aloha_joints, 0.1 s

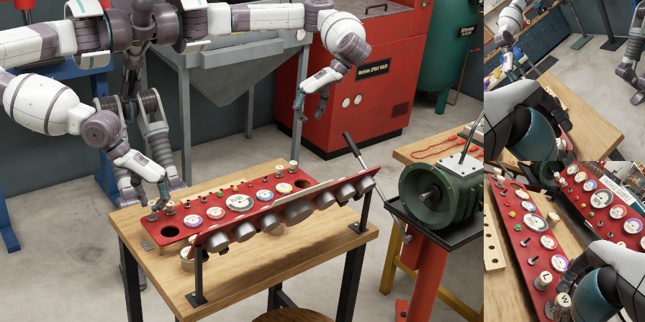R joints 134 58 -118 110 88 -36 8, 721 -208 928, 0 0 -100, 72 70 0, 17, tips 21 40 153, 33 78 154, 9 76 154. L joints 125 74 -93 99 128 -82 -76, 619 390 1032, 0 -1 -100, 17 99 -1, 30, tips 21 -32 153, 34 -83 155, 9 -83 154. Torso joints 418. Base. Camera 1916 -585 1806, -75 42 -51, 47 88 3
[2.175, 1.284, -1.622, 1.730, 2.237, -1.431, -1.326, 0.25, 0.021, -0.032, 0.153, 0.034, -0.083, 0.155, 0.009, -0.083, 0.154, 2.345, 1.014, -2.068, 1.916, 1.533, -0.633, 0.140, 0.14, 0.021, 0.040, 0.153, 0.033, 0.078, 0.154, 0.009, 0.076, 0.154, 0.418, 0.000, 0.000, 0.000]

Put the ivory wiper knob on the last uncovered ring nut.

[2.175, 1.284, -1.622, 1.731, 2.237, -1.431, -1.326, 0.25, 0.021, -0.033, 0.153, 0.034, -0.083, 0.155, 0.009, -0.083, 0.154, 2.332, 1.018, -2.057, 1.903, 1.586, -0.628, 0.065, 0.02, 0.021, 0.051, 0.150, 0.032, 0.071, 0.152, 0.009, 0.071, 0.152, 0.418, 0.000, 0.000, 0.000]
